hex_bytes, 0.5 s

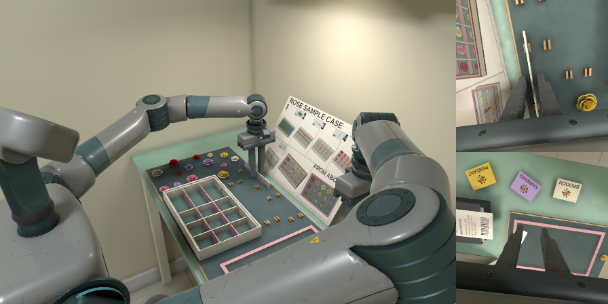R 264 554 583, 0 100 0, -89 0 -46, 34. L 74 692 1072, 0 100 0, -89 0 -45, 22. Base. Camera 727, -2 49 87, 100 5 0

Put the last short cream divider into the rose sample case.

800800800800800800BC87FD7FC806800800800FFD800800800
